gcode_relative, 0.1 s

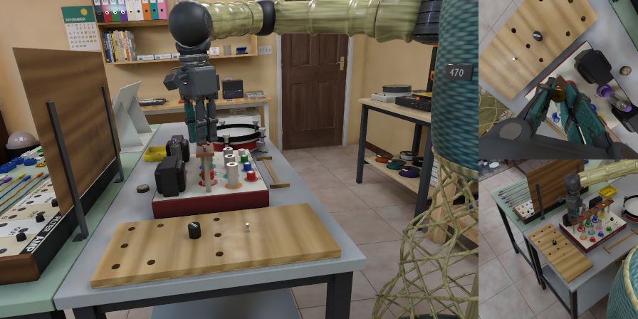R 688 -132 197, -1 0 -100, 54 -84 0, 21. Base. Camera 658 527 361, -7 -94 -33, -99 10 -6

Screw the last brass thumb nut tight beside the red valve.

G91 G1 X0.2 Y-0.3 Z-2.5 A0.0 B0.0 C0.5 S12.9
